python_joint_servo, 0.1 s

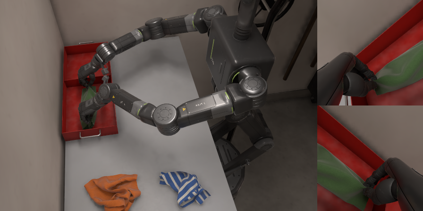R joints 59 33 -59 73 39 -58 34, 648 -219 73, 8 1 -100, 100 6 8, 0, tips 15 38 124, 21 50 126, 8 50 126, -13 47 122, -28 49 109. L joints 75 4 -88 55 42 -56 60, 651 -21 73, 8 -1 -100, -99 8 -8, 0, tips 15 -40 125, 21 -53 127, 2 -48 125, -12 -47 122, -27 -49 109. Torso joints 359. Base. Camera 488 869 1234, -12 -61 -79, -98 18 0
right.servo_j([1.030, 0.569, -1.026, 1.269, 0.687, -1.008, 0.600])
right.gripper.move(0.000)
right.move_thumb(0.015, 0.038, 0.124)
right.move_index(0.021, 0.050, 0.126)
right.move_middle(0.008, 0.050, 0.126)
right.move_ring(-0.013, 0.047, 0.122)
right.move_little(-0.028, 0.049, 0.109)
left.servo_j([1.316, 0.073, -1.538, 0.962, 0.726, -0.985, 1.054])
left.gripper.move(0.000)
left.move_thumb(0.015, -0.040, 0.125)
left.move_index(0.021, -0.053, 0.127)
left.move_middle(0.002, -0.048, 0.125)
left.move_ring(-0.012, -0.047, 0.122)
left.move_little(-0.027, -0.049, 0.109)
torso.move(0.359)
base.move(0.000, 0.000, 0.000)

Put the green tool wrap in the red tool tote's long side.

right.servo_j([1.017, 0.570, -1.030, 1.275, 0.680, -1.011, 0.606])
right.move_thumb(0.021, 0.079, 0.101)
right.move_index(0.018, 0.025, 0.112)
right.move_middle(0.005, 0.040, 0.119)
right.move_ring(-0.013, 0.048, 0.122)
left.servo_j([1.306, 0.069, -1.539, 0.959, 0.733, -0.992, 1.049])
left.move_thumb(0.021, -0.083, 0.099)
left.move_index(0.019, -0.028, 0.113)
left.move_middle(0.006, -0.036, 0.118)
left.move_ring(-0.012, -0.048, 0.122)
left.move_little(-0.027, -0.050, 0.109)
